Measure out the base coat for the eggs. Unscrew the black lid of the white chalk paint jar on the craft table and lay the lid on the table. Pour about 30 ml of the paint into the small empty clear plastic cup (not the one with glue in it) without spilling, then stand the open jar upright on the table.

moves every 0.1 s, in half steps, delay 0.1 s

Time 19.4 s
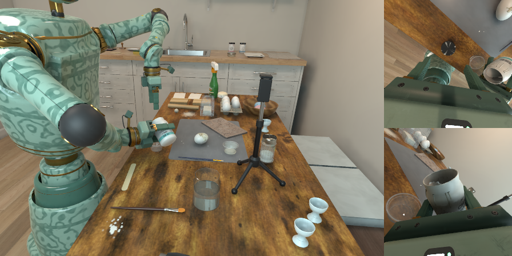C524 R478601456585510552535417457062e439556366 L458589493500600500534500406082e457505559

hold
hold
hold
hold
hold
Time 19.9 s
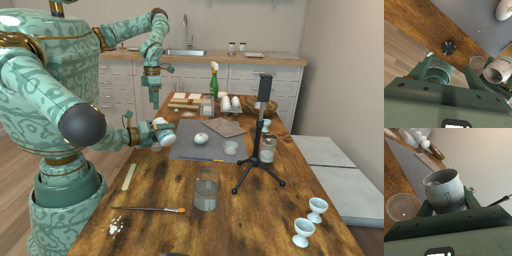C524 R478601456585510552536417457062e439556366 L458589493500600500534500406082e457505559

hold
hold
hold
hold
hold
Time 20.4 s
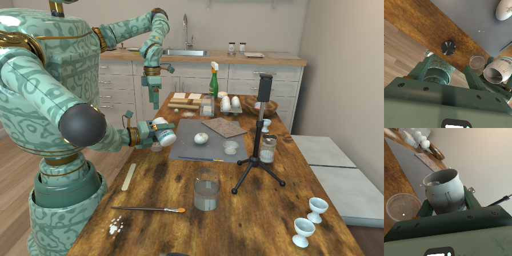C524 R478601456585510552535417457062e439556366 L458589493500600500534500406082e457505559

hold
hold
hold
hold
hold
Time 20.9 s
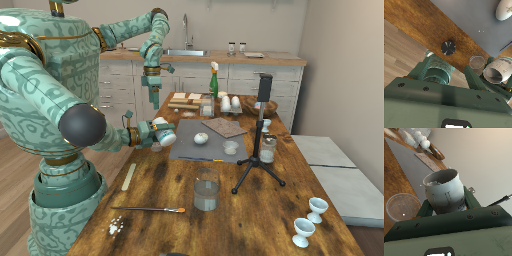C524 R478601456585510552535417457062e439556366 L458589493500600500534500406082e457505559

hold
hold
hold
hold
hold
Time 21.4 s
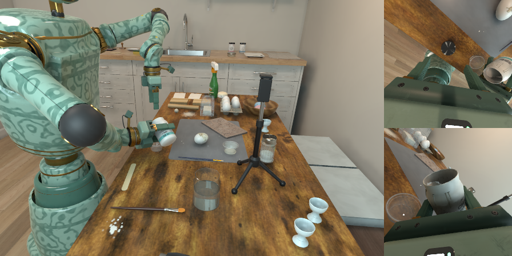C524 R478601456585510552535417457062e439556366 L458589493500600500534500406082e457505559

hold
hold
hold
hold
hold
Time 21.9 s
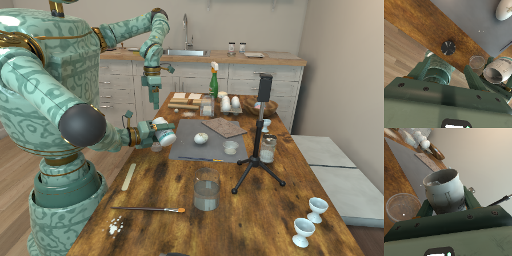C524 R478601456585510552535417457062e439556366 L458589493500600500534500406082e457505559

hold
hold
hold
hold
hold
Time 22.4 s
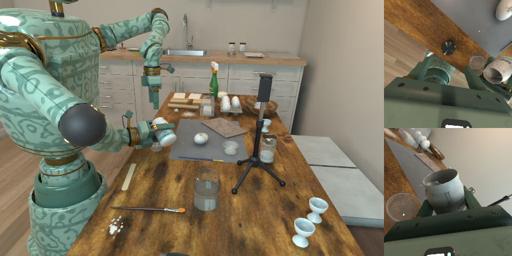C524 R478601456585510552535417457062e439556366 L458589493500600500534500406082e457505559

hold
hold
hold
hold
hold
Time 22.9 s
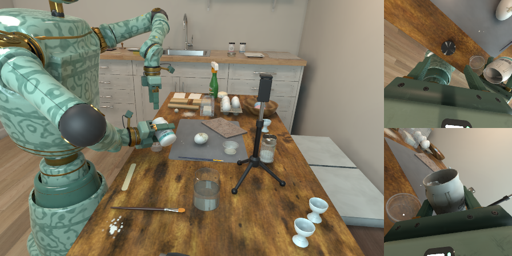C524 R478601456585510552535417457062e439556366 L458589493500600500534500406082e457505559

hold
hold
hold
hold
hold
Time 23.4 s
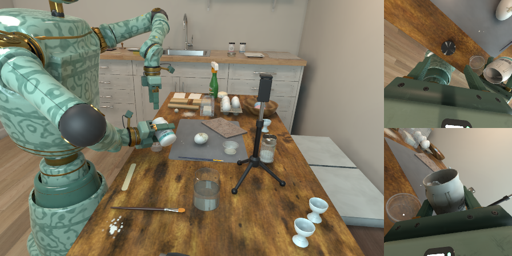C524 R478601456585510552535417457062e439556366 L458589493500600500534500406082e457505559

hold
hold
hold
hold
hold
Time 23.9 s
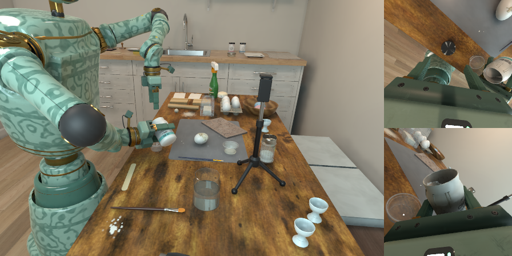C524 R478601456585510552535417457062e439556366 L458589493500600500534500406082e457505559

hold
hold
hold
hold
hold
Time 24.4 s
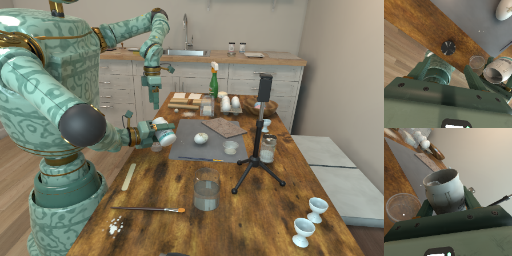C524 R478601456585510552535417457062e439556366 L458589493500600500534500406082e457505559

hold
hold
hold
hold
hold
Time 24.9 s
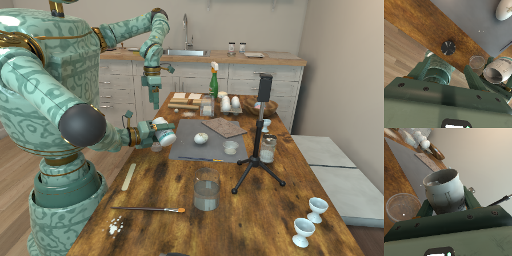C524 R478601456585510552535417457062e439556366 L458589493500600500534500406082e457505559

hold
hold
hold
hold
hold
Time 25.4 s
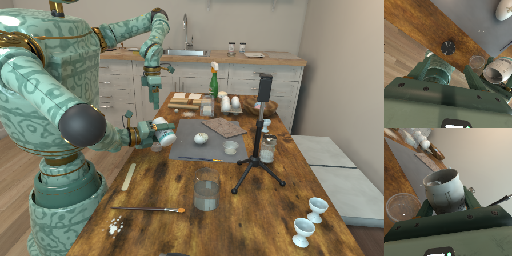C524 R478601456585510552535417457062e439556366 L458589493500600500534500406082e457505559

hold
hold
hold
hold
hold
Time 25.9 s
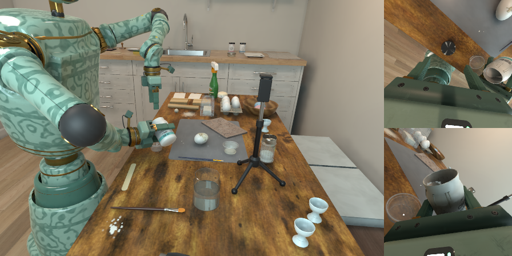C524 R478601456585510552535417457062e439556366 L458589493500600500534500406082e457505559

hold
hold
hold
hold
hold
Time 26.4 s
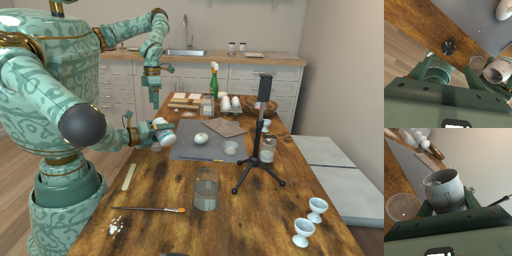C524 R478601456585510552535417457062e439556366 L458589493500600500534500406082e457505559

hold
hold
R497502497494500493500e493510497
R493504495487500488500
R492504493486500488500e489514495
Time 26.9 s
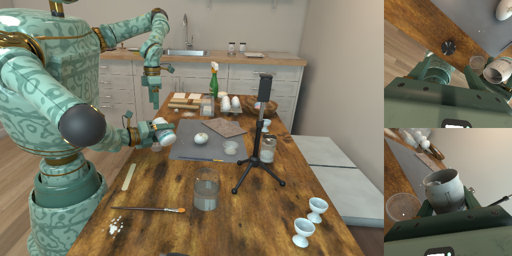C524 R478601456585509551534416459062e439557366 L458589493500600500534500406082e457505559

R493502495485500490500e490512494
R497500497486500488500
R498502499486500488500
R497500501489500491500
R497498501491500494500
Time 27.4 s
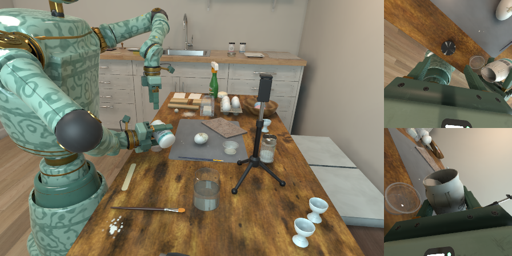C524 R477602454586506550524408470062e437559366 L458589493500600500534500406082e457505559

R497496501495500496500
R500496500495500496500
R500498500
R500498500496500498500
hold
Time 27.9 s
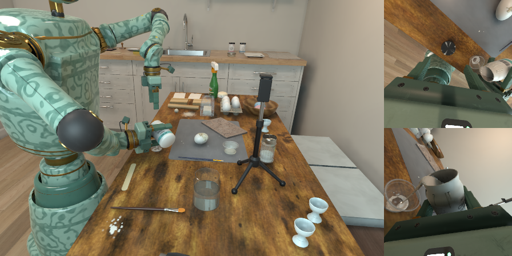C524 R477602455586505550520405475062e438559366 L458589493500600500534500406082e457505559

hold
hold
hold
hold
hold
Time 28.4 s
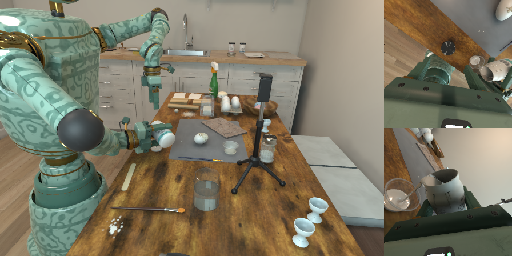C524 R477602455586506550520405476062e438559366 L458589493500600500534500406082e457505559

hold
hold
hold
hold
hold
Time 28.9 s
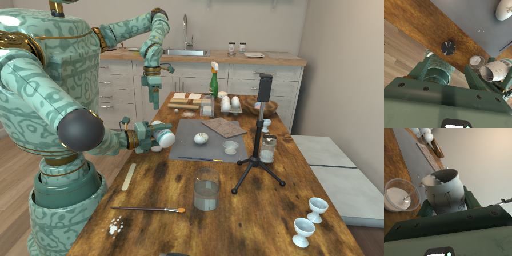C524 R477602455586506550520405476062e438559366 L458589493500600500534500406082e457505559

hold
hold
hold
hold
hold
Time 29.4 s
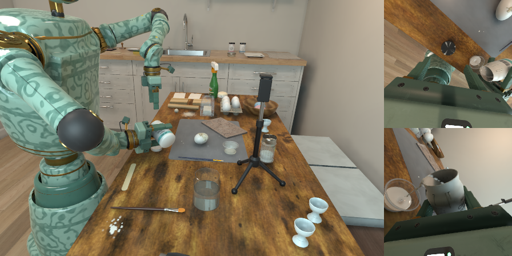C524 R477602455586506550520405476062e438559366 L458589493500600500534500406082e457505559

hold
hold
hold
hold
hold
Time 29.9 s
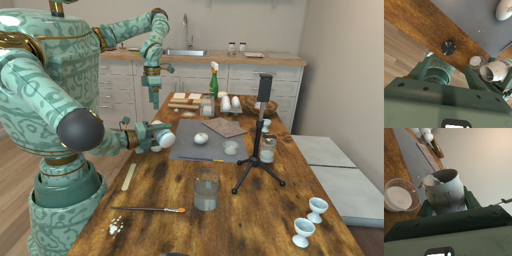C524 R477602455586506550520405476062e438559366 L458589493500600500534500406082e457505559

hold
hold
hold
hold
R497498501502500501500
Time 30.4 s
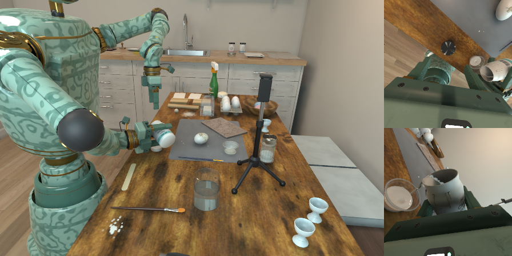C524 R477602455586506550520405476062e438559366 L458589493500600500534500406082e457505559

R498502499513500510500
R500506500525500519500
R500506500526500521500
R498504499525500519500
R498502499520500515500
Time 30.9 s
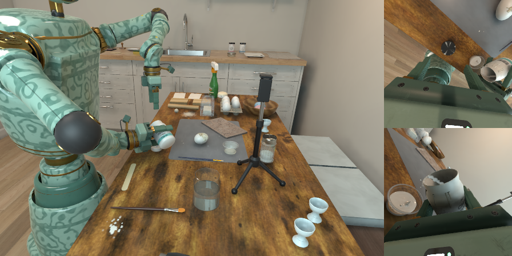C524 R477603455586508551530412464061e436560365 L458589493500600500534500406082e457505559

R497500501513500510500
R497498501507500505500
hold
R500498500
hold
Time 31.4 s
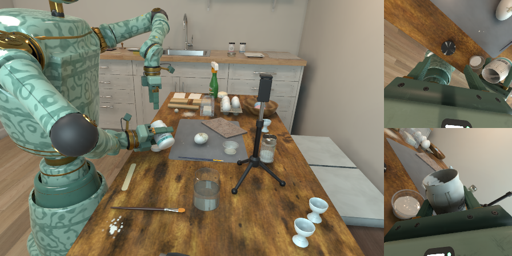C524 R477603455585510552537419455061e435561364 L458589493500600500534500406082e457505559

hold
hold
hold
hold
hold
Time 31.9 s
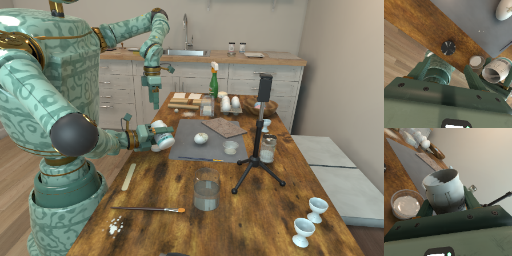C524 R477603455585510552537419455061e435561364 L458589493500600500534500406082e457505559

hold
hold
hold
hold
hold
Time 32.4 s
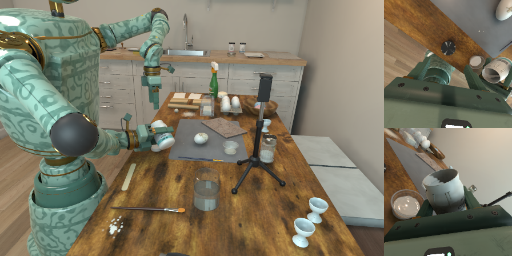C524 R477603455585510552537419455061e435561364 L458589493500600500534500406082e457505559

hold
hold
hold
hold
hold
